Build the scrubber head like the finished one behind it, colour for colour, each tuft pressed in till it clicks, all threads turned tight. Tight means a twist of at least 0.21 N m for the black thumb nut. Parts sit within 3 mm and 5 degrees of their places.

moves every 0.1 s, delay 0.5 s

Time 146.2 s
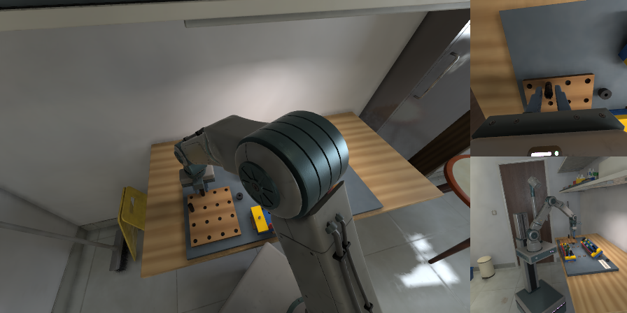C550 R472654332500600500597500523025e519541280 E540550

R500491500
R501482499
R507475498
R515474495
R530477491
R543481487
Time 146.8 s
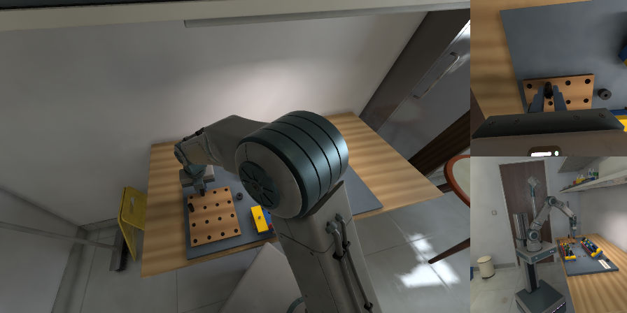C550 R472653332500600500597500524016e519541280 E540550

R552485485
R553488485
R553490484
R553491484
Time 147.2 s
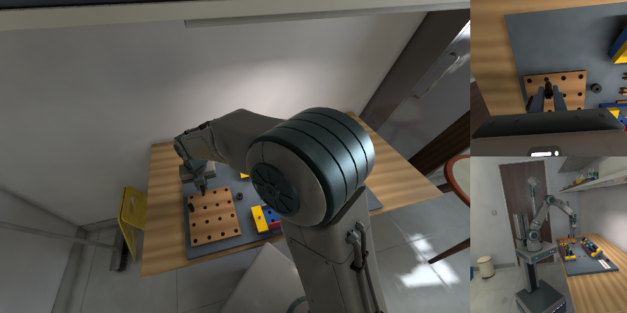C550 R477643330500600500597500524016e525535274 E540550

R554492484
R554494484
R553497484
R552500484
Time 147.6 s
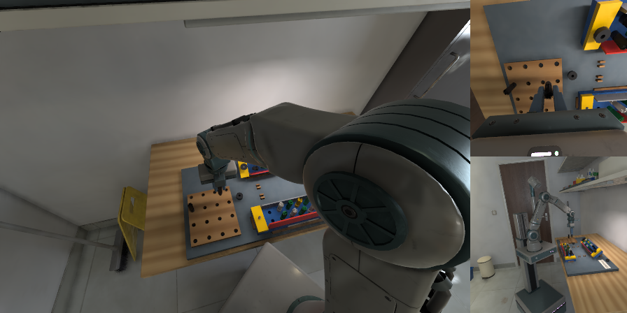C550 R498638325500600500597500524016e537527264 E540550

R546506486
R538511489
R523514494
R511513497
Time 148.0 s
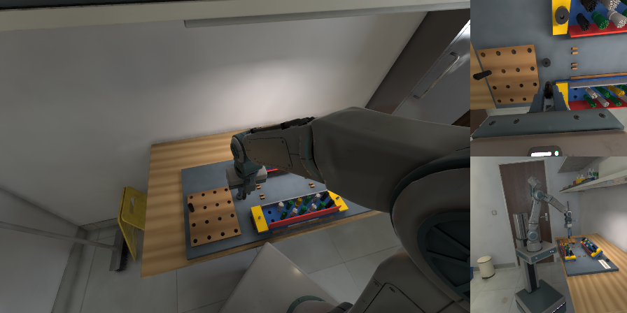C550 R517635319500600500597500524016e547523253 E540550

R503509499
R501504500
R500501500
hold
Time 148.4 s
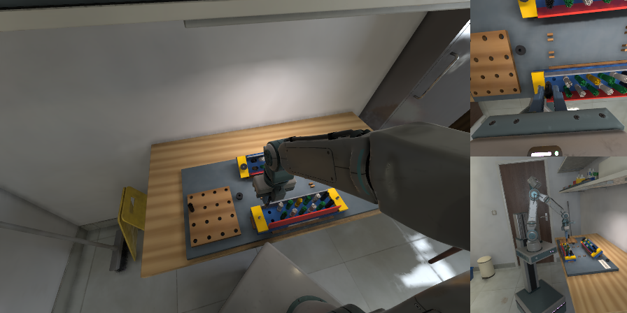C550 R535639314500600500597500524016e550522249 E540550

hold
R500509500
R500517501
R500519501
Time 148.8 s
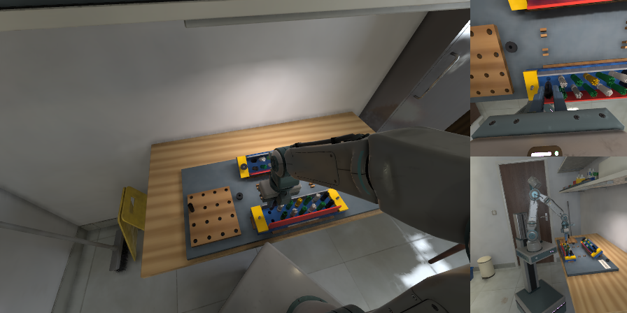C550 R535641314500600500597500524016e550522251 E540550

R500514501
R501512499
R500513500e494503510
R500515500
R500516500
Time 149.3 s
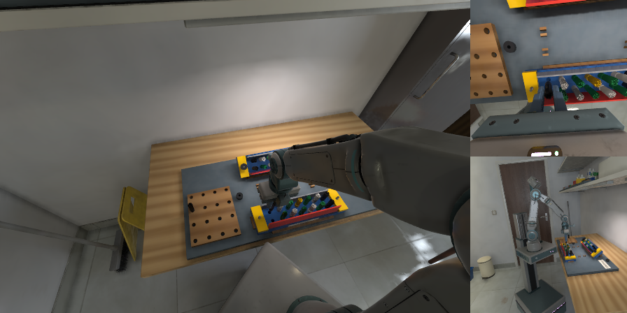C550 R535646314500600500597500524016e549523255 E540550

R500513500
R500512500
R500507500
R500502500
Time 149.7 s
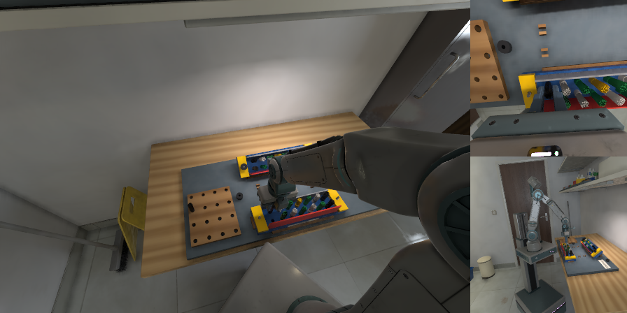C550 R535651314500600500597500524017e547524259 E540550

R501501500
hold
hold
hold
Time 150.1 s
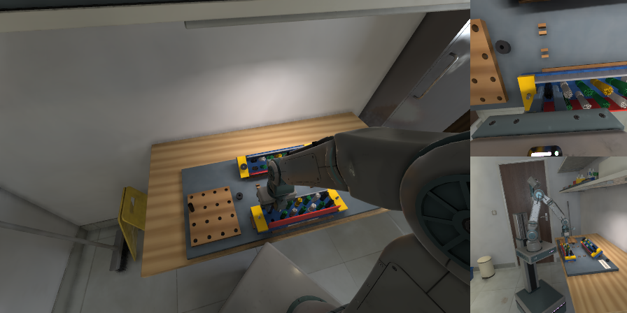C550 R535652314500600501597500523016e547524260 E540550

hold
R500500500500500500500
hold
hold
hold
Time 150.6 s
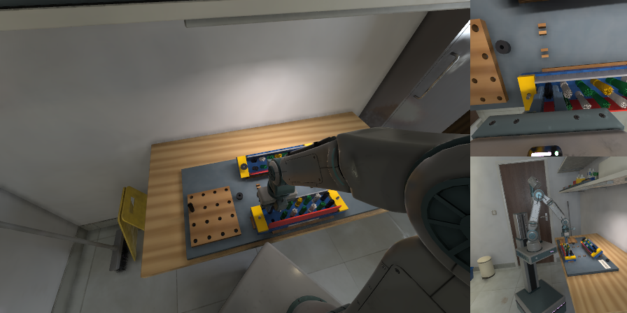C550 R535651314500600501597500523016e548524259 E540550

R500500500500500501510
R500500500500500500509
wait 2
R500497500
R501488500499500500500
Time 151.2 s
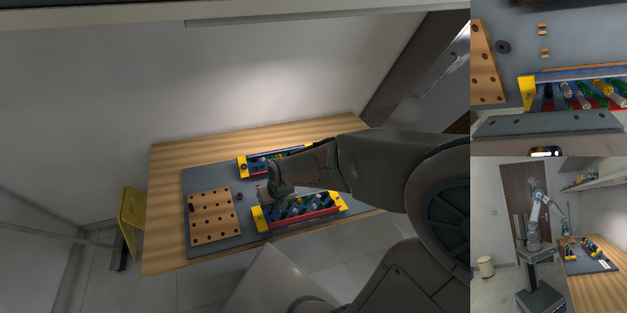C550 R535651314500600501597500523016e547524259 E540550

R499480500
R495476500
R485479500
R468486501
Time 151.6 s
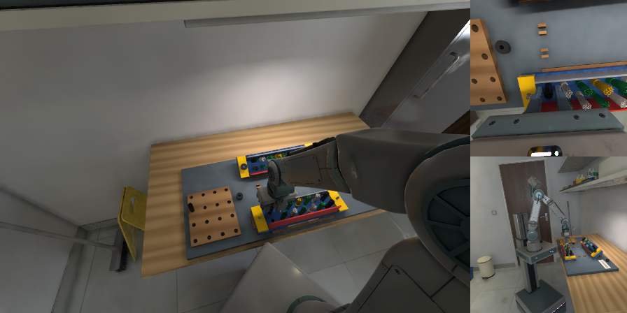C550 R535651314500600501597499523025e547524259 E540550

R452494501
R443500502
R441502502
R441503502
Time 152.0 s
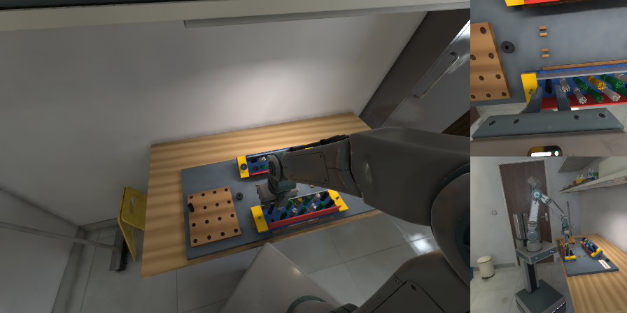C550 R533643314500600500597500523025e549523253 E540550

R441504502500501501500
R441505502
R441505502
R441504502
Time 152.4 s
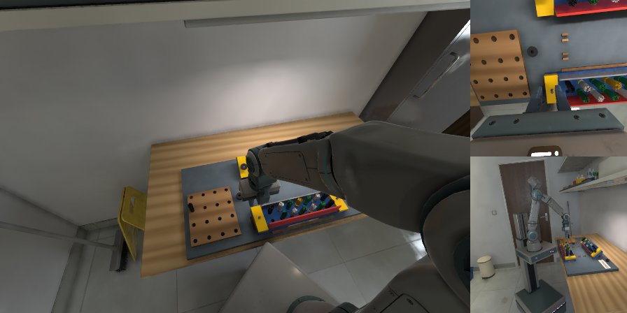C550 R515642314501600500597499523025e543524256 E540550

R444504502
R449504502
R457503502e474513508
R470502501
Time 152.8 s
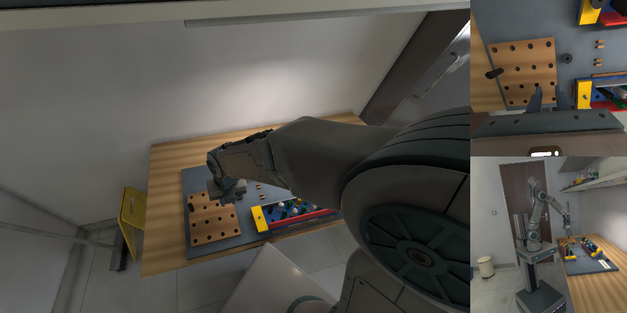C550 R492643315500600500597500522025e533528264 E540550

R483501500
R493500500
hold
hold
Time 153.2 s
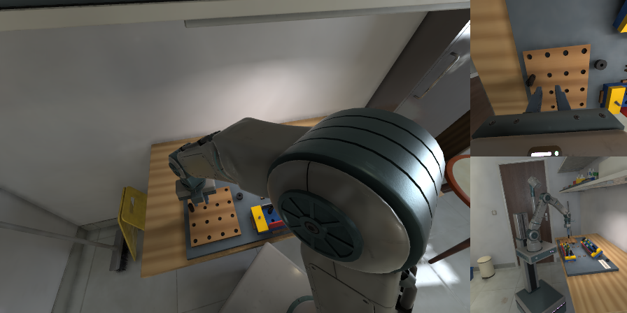C550 R468645316500600499597500522025e522534269 E540550

hold
R501509500
R500518499
R500522499
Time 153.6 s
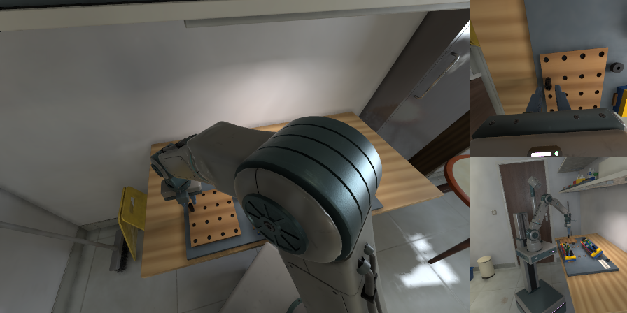C550 R463645316500600500597500522025e519536270 E540550

R500518500
R501510500
R501505500
R500501500
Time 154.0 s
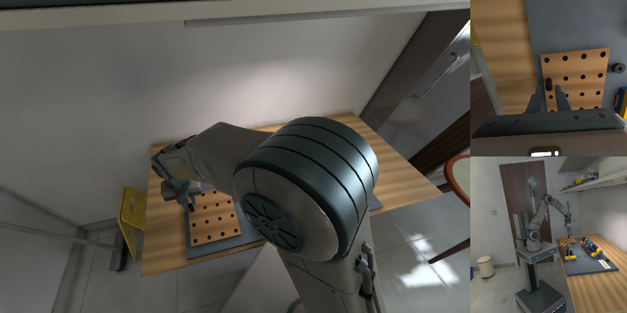C550 R463650316500600500597500522025e518536271 E540550

hold
R500500500500500500475
hold
hold
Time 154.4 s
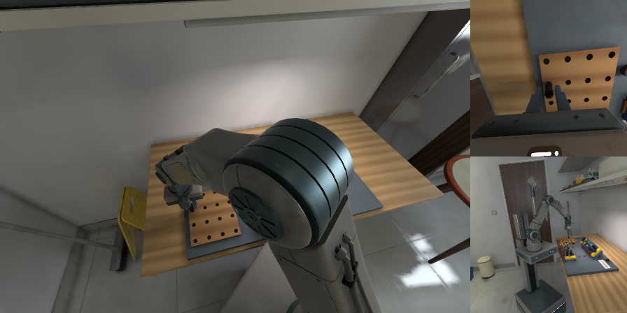C550 R463654316500600500597500522025e516538273 E540550

hold
R500498500
R500490500
R502482500
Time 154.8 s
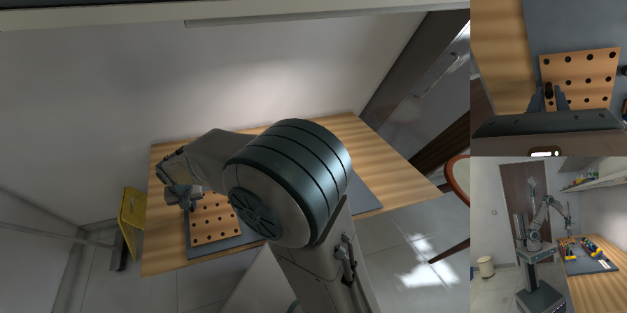C550 R463654316500600500597500522017e516538273 E540550

R512478498
R525479496
R540482494
R551485493
R557487492
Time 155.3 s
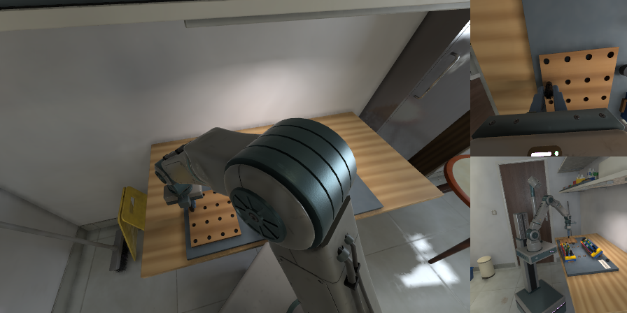C550 R464649316500600500597500522016e517537272 E540550

R559488492
R559489491
R559490491
R558491491
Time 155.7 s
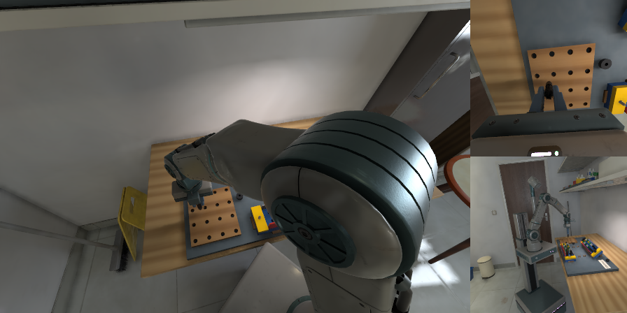C550 R477643314499600500597501522016e528530265 E540550

R559492492
R559495492
R558498492
R552504492
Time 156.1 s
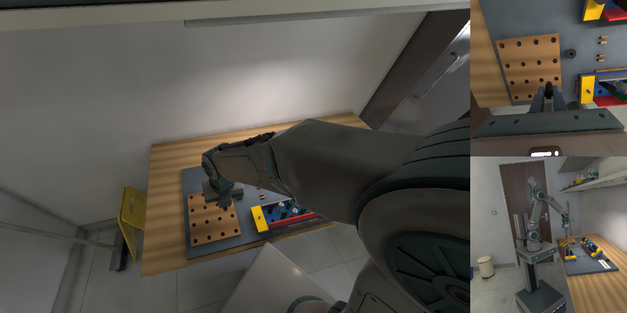C550 R501638311499600500597501523016e541524255 E540550

R544509494
R528513496
R514513498
R504509500
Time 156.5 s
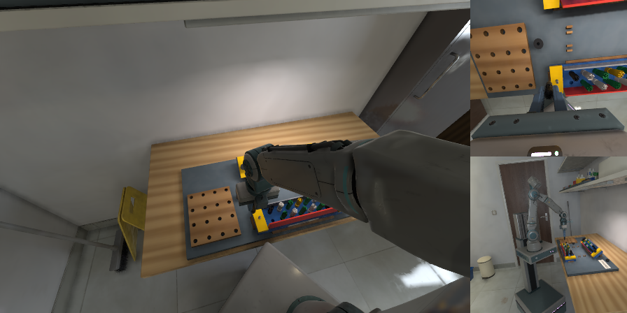C550 R527636307499600500597501522016e550521245 E540550

R501505501
hold
hold
hold
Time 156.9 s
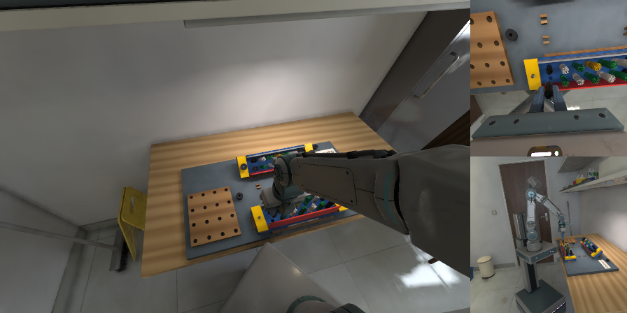C550 R537641306500600500597500522016e552521244 E540550

R500508499
R500515500
R500517500
R500514500
R500512499
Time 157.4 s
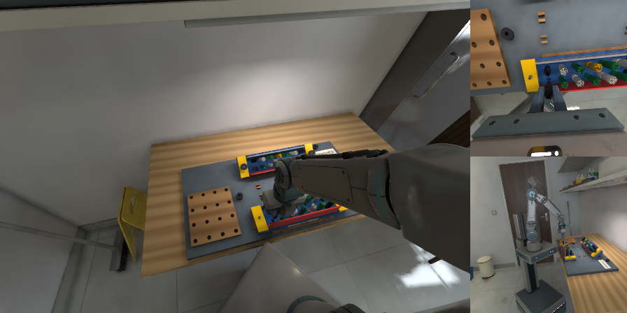C550 R537642306500600500597500522016e551521245 E540550

R500513500
R500515500
R500516500
R500512500
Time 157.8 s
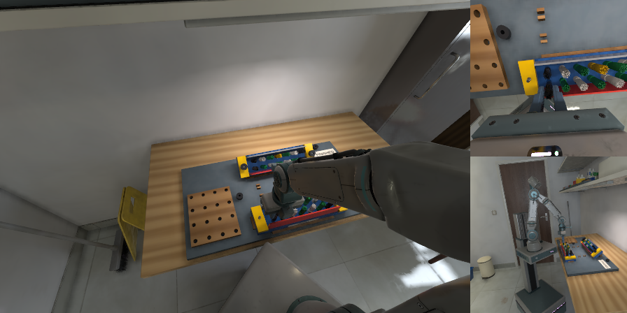C550 R537648306500600500597500522016e550522250 E540550

R500511500
R500506500
R500501499
R500500499
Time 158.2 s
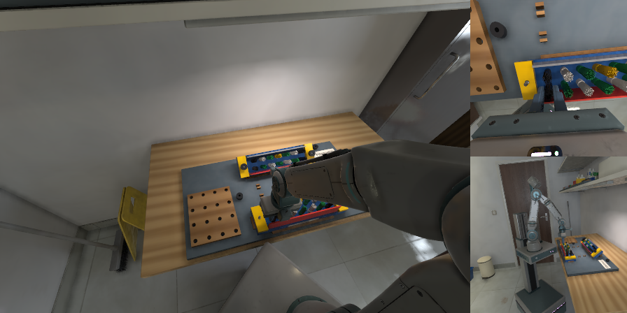C550 R537652306500600500597500522017e549523254 E540550

hold
hold
R500499500500500500510
R500499500500500500509
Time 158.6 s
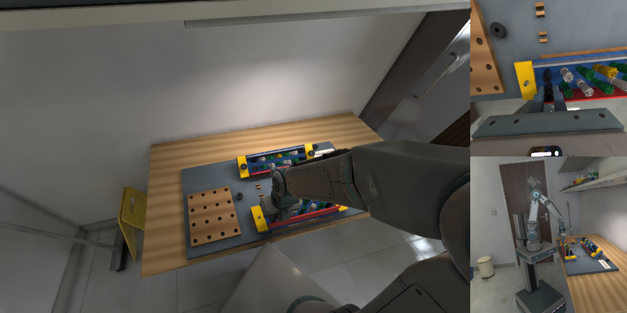C550 R537652306500600500597500522016e549523254 E540550

hold
R500500500
hold
R500496500
R500492500
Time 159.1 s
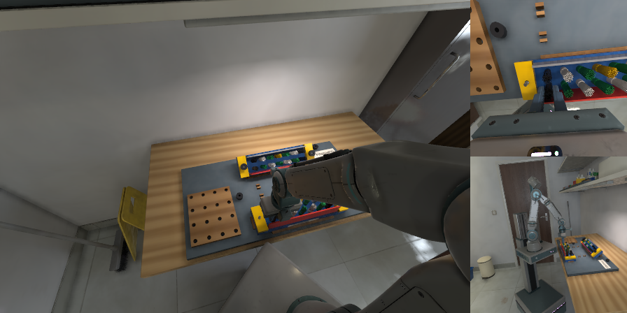C550 R537652306500600500597500523026e549523253 E540550

R500484500
R499480500500498500500
R496479504500491500500
R492483507499482500500
R486489513499473500500
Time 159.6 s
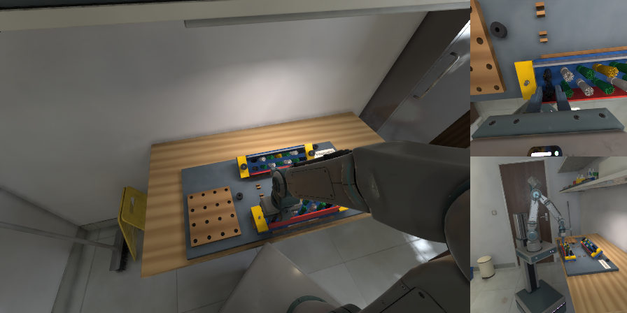C550 R537650306500600500597500522025e550522252 E540550

R481496517500468500515
R477503521500463500500
R475507522500461500500
R474510523500459500500e486508528
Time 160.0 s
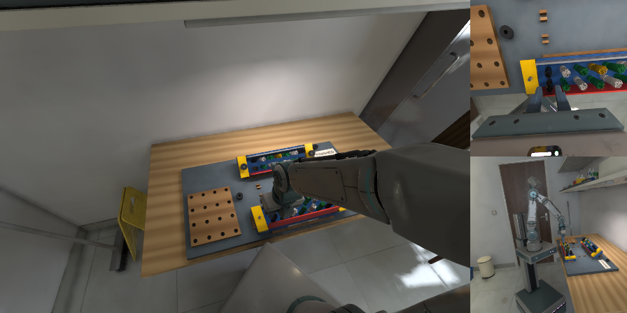C550 R536643307500600500595500530025e551521247 E540550

R474512522501458500500
R475514522501458500500
R476514522500459500500
R478513521500461500500
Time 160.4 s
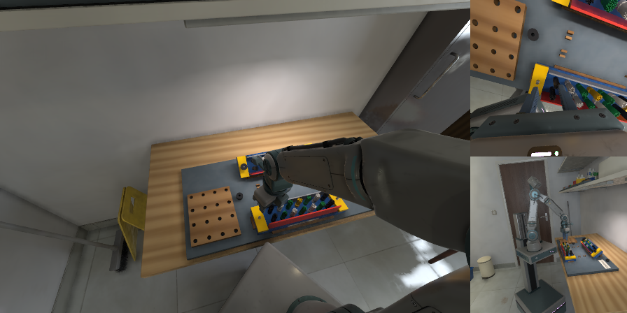C550 R527642315500600499567500574040e548523254 E540550

R480511518500464500500
R483509514500470501500
R487507511500475501500
R491505508501485500500
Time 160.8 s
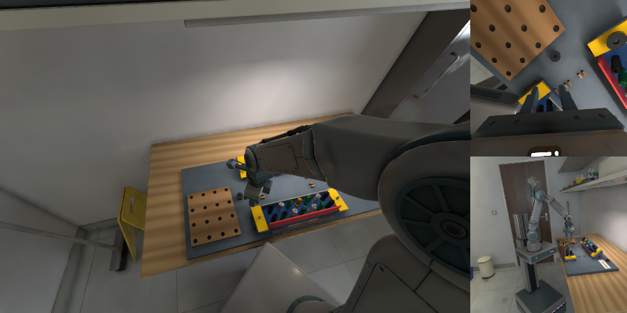C550 R517648324500600500516500599040e543527266 E540550

R495503505
R498501502
hold
hold
